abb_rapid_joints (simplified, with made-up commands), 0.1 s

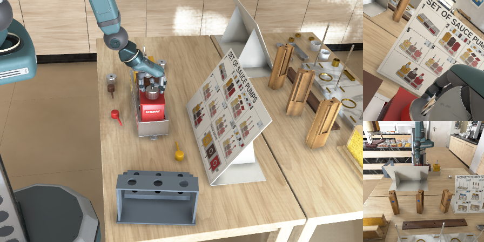R joints 25 34 130 -21 7, 493 -181 968, 4 7 -100, 86 -51 0, 31, tips 16 16 124, 14 78 125, 6 45 70. Torso joints 759. Base. Camera 24 -1144 1723, 41 65 -64, 88 -48 7
MoveAbsJ [25.0,33.5,130.5,-21.2,7.2], v10, fine, tool0;
g_MoveTo 30.8;
Set_thumb [16.2,15.6,124.4];
Set_index [14.4,78.0,125.5];
Set_middle [6.5,44.9,69.7];
Set_torso [759.2];
Set_base [0.0,0.0,0.0];

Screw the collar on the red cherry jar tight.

g_MoveTo 31.4;
Set_thumb [15.6,14.7,124.4];
Set_index [15.2,78.5,125.5];
Set_middle [6.5,44.0,73.2];
